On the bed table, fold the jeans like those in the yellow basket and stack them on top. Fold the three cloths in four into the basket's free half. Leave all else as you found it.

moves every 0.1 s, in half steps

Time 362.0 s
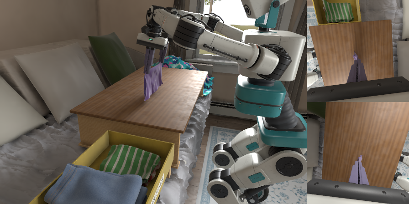C523 R513568559485599505594516470002e589514593 L494568499484599504406483530002e530517427

R494492497 L493492497
R500500502500500502500
hold
hold
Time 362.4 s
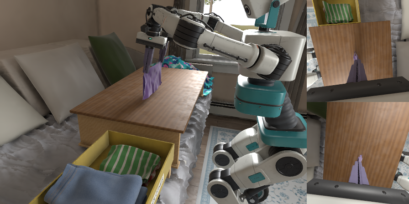C523 R513568559484599505594517470002e589514593 L494568499483599504406483530002e530516427

hold
hold
hold
hold
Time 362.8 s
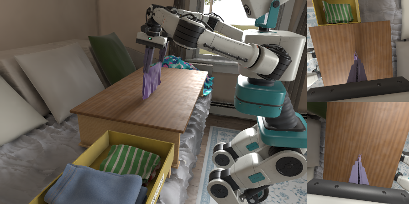C523 R513568559484599505594517470002e589514593 L494568499484599504406483530002e530516427

hold
hold
hold
hold
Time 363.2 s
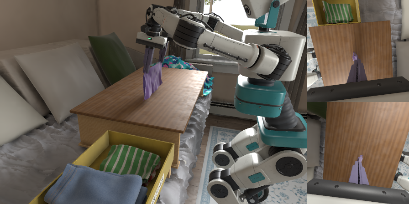C523 R513568559484599505594517470002e589514593 L494568499484599504406483530002e530516427

hold
hold
hold
hold
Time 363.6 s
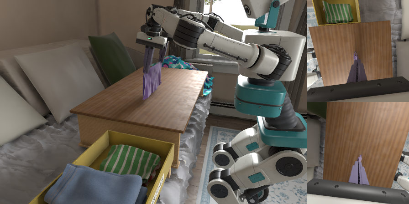C523 R513568559484599505594517470002e589514593 L494568499484599504406483530002e530516427

hold
hold
hold
hold
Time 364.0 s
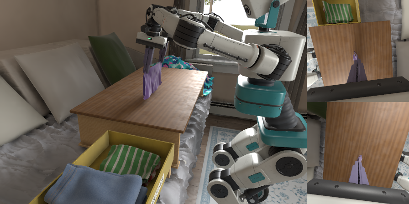C523 R513568559484599505594517470002e589514593 L494568499484599504406483530002e530516427

hold
hold
R500510498e502496500 L500510500502502502500
R501520496501502504500 L502520498504502503500
